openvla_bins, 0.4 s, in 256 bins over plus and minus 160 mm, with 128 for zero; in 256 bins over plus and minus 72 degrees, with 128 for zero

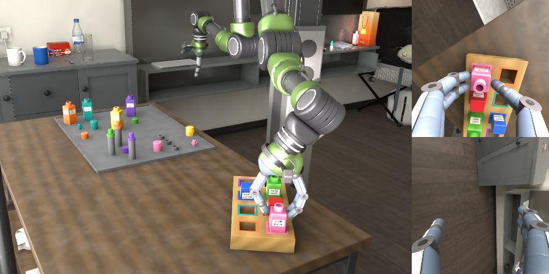R -74 -363 2192, -34 52 78, -39 -84 39, 126, tips 0 -75 146, 12 74 147, -12 74 147. L 156 155 969, 1 93 36, -100 -1 7, 37, tips 0 27 145, 12 -26 147, -12 -27 147. Base. Camera 574, 2 -93 -36

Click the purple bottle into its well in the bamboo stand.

128 128 128 128 128 128 255 128 128 128 128 128 128 128 128 128 108 74 149 128 137 131 94 128 131 128 128 126 127 128 127 128 128 128 128
